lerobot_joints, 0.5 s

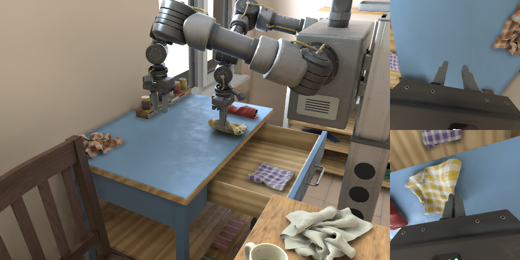R joints 105 -10 -116 101 -61 10 20, 421 32 823, 0 -3 -100, 0 100 -3, 3. L joints 112 24 -118 87 -72 21 62, 585 233 922, 0 0 -100, 100 1 0, 34. Torso joints 650. Base. Camera -115 1179 1385, 46 -78 -43, -87 -50 -1
{"right_j1.pos": 105.3, "right_j2.pos": -9.9, "right_j3.pos": -115.9, "right_j4.pos": 101.1, "right_j5.pos": -61.3, "right_j6.pos": 10.0, "right_j7.pos": 19.6, "right_grip.pos": 2, "left_j1.pos": 112.3, "left_j2.pos": 23.6, "left_j3.pos": -118.4, "left_j4.pos": 86.9, "left_j5.pos": -72.2, "left_j6.pos": 21.2, "left_j7.pos": 61.8, "left_grip.pos": 31, "t1.pos": 650.2, "forward.pos": 0.0, "left.pos": 0.0, "turn_left.pos": 0.0}

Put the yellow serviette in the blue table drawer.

{"right_j1.pos": 112.4, "right_j2.pos": -5.6, "right_j3.pos": -111.2, "right_j4.pos": 106.1, "right_j5.pos": -61.8, "right_j6.pos": 15.5, "right_j7.pos": 22.7, "right_grip.pos": 4, "left_j1.pos": 112.3, "left_j2.pos": 23.7, "left_j3.pos": -118.4, "left_j4.pos": 87.0, "left_j5.pos": -72.2, "left_j6.pos": 21.2, "left_j7.pos": 61.9, "left_grip.pos": 31, "t1.pos": 650.1, "forward.pos": 0.0, "left.pos": 0.0, "turn_left.pos": 0.0}
